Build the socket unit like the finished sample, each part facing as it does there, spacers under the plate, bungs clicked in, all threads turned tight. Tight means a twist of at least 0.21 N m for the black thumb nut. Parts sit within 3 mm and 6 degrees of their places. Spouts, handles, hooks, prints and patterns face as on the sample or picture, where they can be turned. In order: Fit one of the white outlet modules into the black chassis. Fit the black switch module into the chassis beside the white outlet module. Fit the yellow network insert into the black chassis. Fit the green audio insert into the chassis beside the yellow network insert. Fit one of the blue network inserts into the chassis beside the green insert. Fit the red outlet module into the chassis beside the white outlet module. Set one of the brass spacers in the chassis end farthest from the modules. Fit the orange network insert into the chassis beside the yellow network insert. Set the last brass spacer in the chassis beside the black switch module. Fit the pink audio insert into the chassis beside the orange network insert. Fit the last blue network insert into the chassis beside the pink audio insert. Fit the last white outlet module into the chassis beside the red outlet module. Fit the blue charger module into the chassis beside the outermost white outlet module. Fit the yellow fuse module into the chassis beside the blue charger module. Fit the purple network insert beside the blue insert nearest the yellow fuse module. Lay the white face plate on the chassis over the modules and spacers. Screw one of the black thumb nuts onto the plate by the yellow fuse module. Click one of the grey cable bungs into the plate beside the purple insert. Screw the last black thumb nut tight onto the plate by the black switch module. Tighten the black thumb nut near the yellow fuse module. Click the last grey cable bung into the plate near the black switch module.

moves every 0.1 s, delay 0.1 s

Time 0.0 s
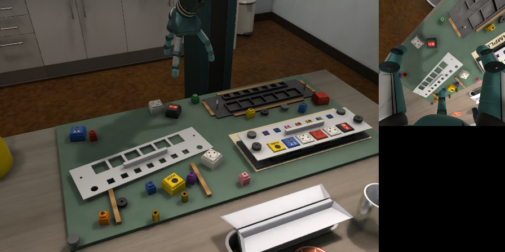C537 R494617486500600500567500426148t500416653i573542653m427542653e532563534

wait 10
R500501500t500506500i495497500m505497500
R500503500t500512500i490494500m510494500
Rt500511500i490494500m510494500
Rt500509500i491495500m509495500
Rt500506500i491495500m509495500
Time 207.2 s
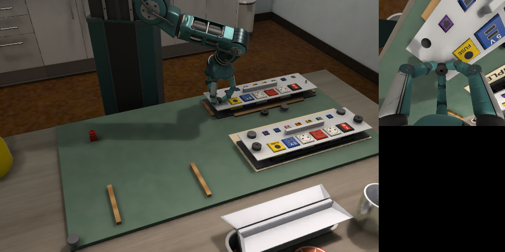C537 R523660498499600498550499413021t500481651i516509651m483510651e473576489

R499499500501563499500
R499499501501562499500
R499499501500562499500
R499499501500562499500
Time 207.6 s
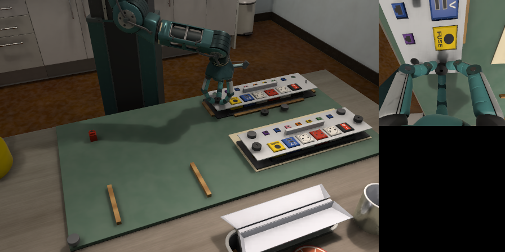C537 R523660498499600499466499406021t500481651i516509651m484510651e457582489

R499499501500559498500
R499498501501552498500
R499499501500546498500
R500499501500536499500
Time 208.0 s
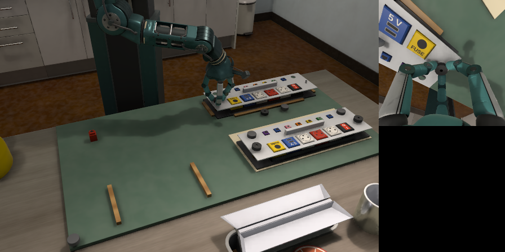C537 R522660498498600500410499457021t500480651i516509651m484509651e444585492

R500498502500520498500
hold
hold
hold
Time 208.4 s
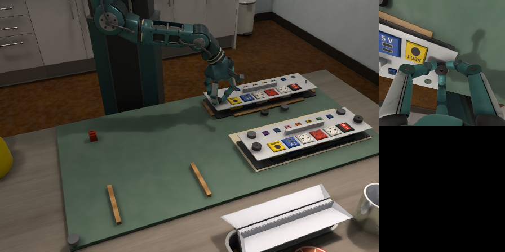C537 R522660498499600500402499480021t500480651i516509651m484509651e442585493

Rt500506497i492496496m508495496
R501498501501497500500t500501500i499500500m501500500
R500499501501483500500t500499500i501500500m499500500
R500499501501468500500t500499500i501501500m499501500
R500499501500458500500t500498500i501501500m498501500
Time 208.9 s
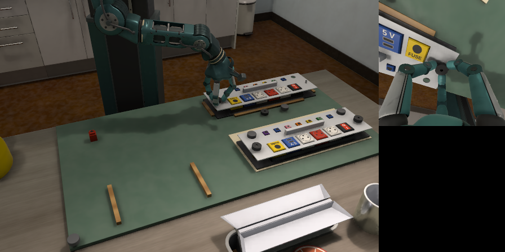C537 R522660498499600500406499466025t500478652i518510652m482510651e442585492

R501499500500450500500t500498500i502501500m498501500
R502499500501443499500t500497500i502501500m497502500
R502500500501440499500t500498499i502501499
R501500500500439500500m499501500
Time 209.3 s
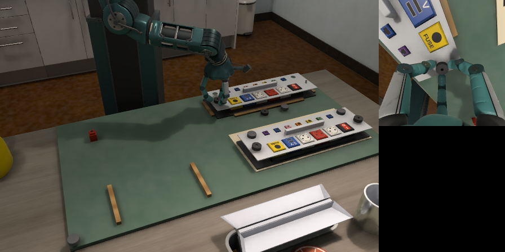C537 R522660498500600500452500412030t500476652i520512652m480511651e450584491

R501500500500439500500t500499500i502501500m499501500
R501499499500439501500t500498501i503502501m498501501
R500499500500439501500m497502501
R500499500500439501500t500498501
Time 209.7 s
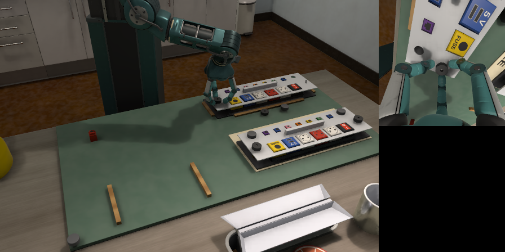C537 R523660498500600499535499406034t500474651i522513652m478513651e465579489

R500500500500439501500
R500500500500439500500
R500500501500439500500
R500500501500439500500
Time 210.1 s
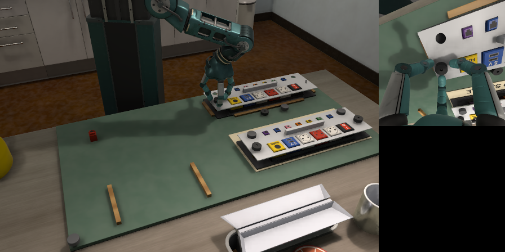C537 R523660498501600500594499465038t500473652i523513652m477514652e479573491

R500499501500439500500
R499499501500439500500i501501500
R499500500499439500500
R500500500499439500500
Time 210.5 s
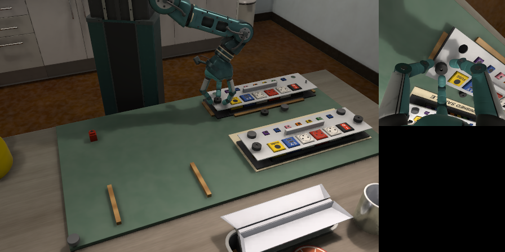C537 R523660498501600501588499548038t500473652i524514652m476514652e480572498

R499500500499439500500
R499500500500439500500
R499500500500439500500
R499500500500439500500
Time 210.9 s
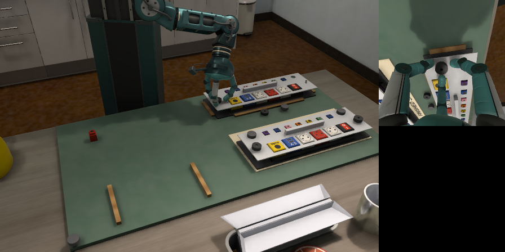C537 R523660498500600501521499598038t500473652i524514652m476514652e468578500

R499500500500439499500
R499500500500440499500
R499501499500439499500
R499501500500441500500
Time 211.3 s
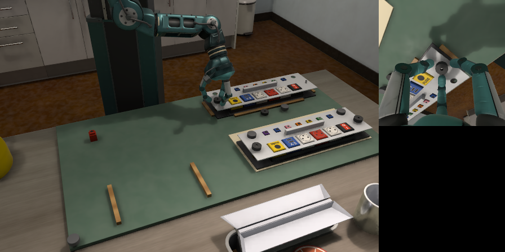C537 R523660498499600500440499580039t500473652i524514652m476514652e452583497

R500500499500447499500
R500500500500454499500
R500500499500462499500
R501500499500478500500
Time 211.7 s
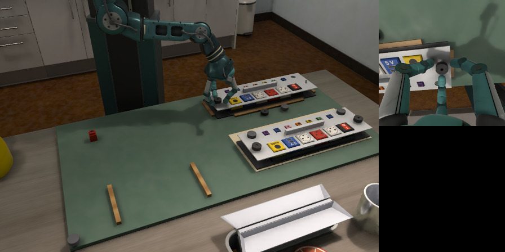C537 R522660498500600500402500520039t500473652i524514652m476514652e443585494

hold
R500500500
hold
hold
hold
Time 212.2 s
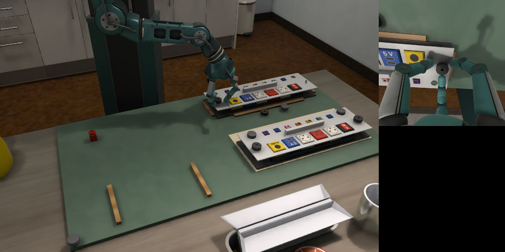C537 R523660498500600500400500508039t500473652i524514652m476514652e442585493

Rt500506500i495497500m505497500
Rt500511500i491495500m509495500
R500500500500503500500i491495500
R500500500500516500500t500503499i495497499m504497499
R499500500500531500500t500507496i490494495m510494495
